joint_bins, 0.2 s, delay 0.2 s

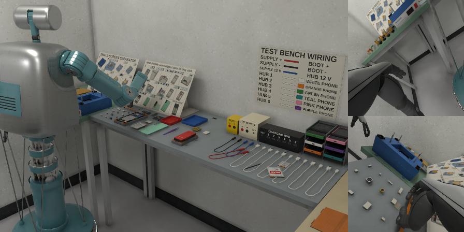R joints 48 22 -28 70 68 -83 -56, 539 -170 823, -8 2 -100, 26 97 0, 12, tips 17 28 106, 18 66 108, 7 43 75. L joints -66 -9 23 128 60 -29 -56, 80 305 720, 0 0 -100, -100 -1 0, 96, tips 15 12 123, 21 -106 124, 4 -106 125. Torso joints 296. Base. Camera -1157 -1361 1543, 83 42 -36, 45 -89 -1

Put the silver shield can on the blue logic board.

127 126 127 124 127 131 125 33 128 128 128 128 128 128 128 128 128 128 128 128 128 128 128 128 255 128 128 128 128 128 128 128 128 128 128 128 128 128
